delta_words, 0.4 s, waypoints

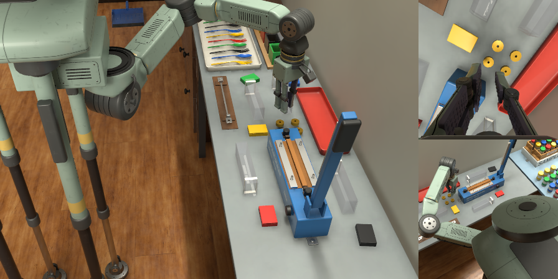R 225 805 1089, 0 100 0, 82 0 57, 20. Base. Camera 921, 0 66 76, 100 -1 0

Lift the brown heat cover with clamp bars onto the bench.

R right 2 up 9 near 69 ccw 51 close 5 B500500500
